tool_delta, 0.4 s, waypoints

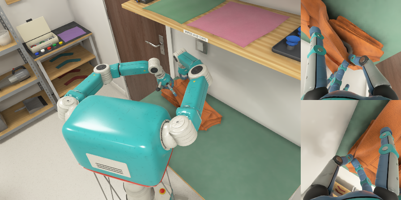R 101 978 1221, 16 96 24, -91 24 -33, 0, tips 0 -2 123, 79 0 121, 0 10 121, -76 0 122. L -13 980 1140, 35 93 14, -86 38 -34, 0, tips 0 2 123, 81 0 120, 0 -11 123, -75 0 122. Base. Camera 1895, -10 68 73, 99 14 0

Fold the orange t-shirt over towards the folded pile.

R496501501501500500500t500520485i500500500m500474481r500500500 L497501500500500500501t500480486i504500497m500529478r499500500 B500500500
